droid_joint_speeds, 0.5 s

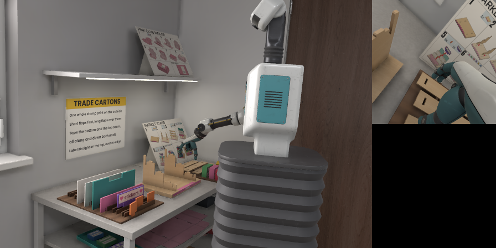R joints -13 67 73 68 -34 5, 359 -677 106, 0 0 -100, 95 -33 -1, 80, tips 15 -1 124, 24 94 125, 6 95 126, -10 40 66, -22 40 59. Torso joints 451. Base. Camera 81 1207 575, 16 -98 -15, -98 -17 6

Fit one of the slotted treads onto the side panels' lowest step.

[-0.01, 0.00, 0.01, -0.01, 0.00, 0.02, 0.17, 0.000, 0.000, 0.000, 0.000, 0.000, 0.000, 0.000, 0.000, 0.000, 0.000, 0.000, 0.000, 0.000, 0.000, 0.000, 0.000, -0.136, -0.102, -0.001]
